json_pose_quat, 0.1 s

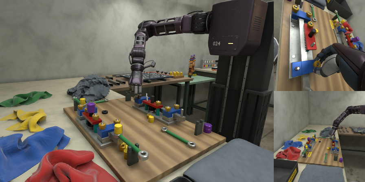R 389 -246 91, -14 -15 -98, 66 72 -21, 15, tips 11 26 104, 21 52 105, 5 54 105, -8 33 49, -18 33 44. Base. Camera 873 404 319, -57 -78 -25, -81 58 3
{"arm": {"position": [0.389, -0.246, 0.091], "rotation": [0.039, -0.362, -0.926, 0.097], "gripper": 0.015, "thumb": [0.011, 0.026, 0.104], "index": [0.021, 0.052, 0.105], "middle": [0.005, 0.054, 0.105], "ring": [-0.008, 0.033, 0.049], "little": [-0.018, 0.033, 0.044]}, "base": [0.000, 0.000, 0.000]}

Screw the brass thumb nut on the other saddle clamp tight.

{"arm": {"position": [0.389, -0.246, 0.092], "rotation": [0.060, -0.569, -0.816, 0.084], "gripper": 0.001, "thumb": [0.014, 0.041, 0.099], "index": [0.019, 0.045, 0.103], "middle": [0.005, 0.047, 0.102], "ring": [-0.008, 0.034, 0.048], "little": [-0.018, 0.034, 0.044]}}
